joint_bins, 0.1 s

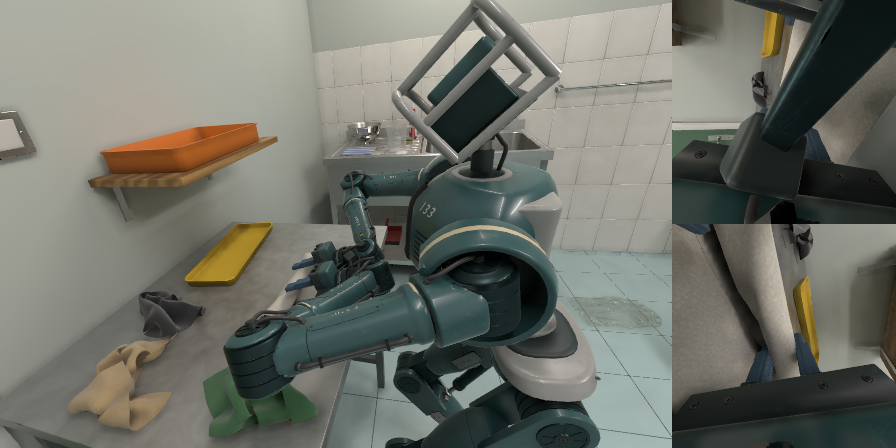R joints 84 21 -111 129 6 -105 21, 454 -50 858, 94 -1 -34, 34 -1 94, 28. L joints 81 25 -108 139 3 -111 17, 415 69 874, 94 0 -34, -34 1 -94, 42. Torso joints 272. Base. Camera 121 606 1330, 28 -86 -42, -96 -26 -10

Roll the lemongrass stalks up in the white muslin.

128 128 128 128 128 128 128 59 128 129 134 129 138 130 126 161 128 128 128 128
